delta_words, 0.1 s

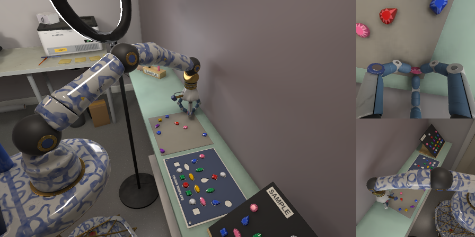R 62 620 862, -1 100 -1, -2 1 100, 22, tips 0 -19 132, 16 10 133, -16 10 133. Base. Camera 1467, 1 60 80, 100 -1 0

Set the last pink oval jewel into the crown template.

R down 3 tipaway 0 close 1t500500500i500500500m500500500 B500500500
